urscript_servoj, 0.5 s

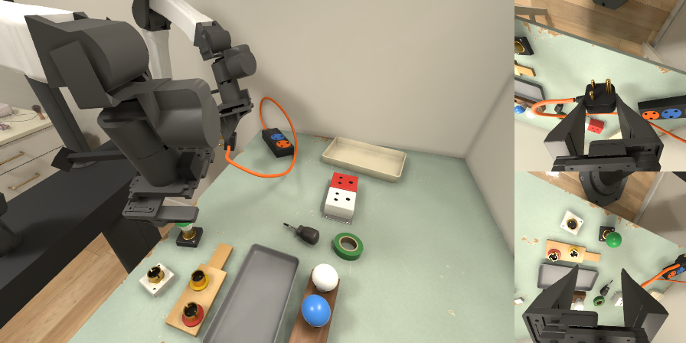R joints 10 26 75 74 74 1, 410 -190 186, 3 28 -96, -17 95 27, 75. L joints 20 9 107 45 87 36, 378 146 143, 28 -15 -95, -23 95 -22, 52. Camera 659 -426 466, -26 77 -59, 95 29 -3
servoj([0.1764, 0.4547, 1.3172, 1.2862, 1.2987, 0.0215]) # right
rq_move(0) # right
servoj([0.3556, 0.1635, 1.8708, 0.7871, 1.5261, 0.6315]) # left
rq_move(77) # left

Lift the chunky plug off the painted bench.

servoj([0.3657, 0.5558, 1.2213, 1.1087, 0.9645, 0.1524]) # right
servoj([0.2591, -0.1173, 2.1487, 0.5364, 1.2897, -0.0350]) # left
rq_move(111) # left
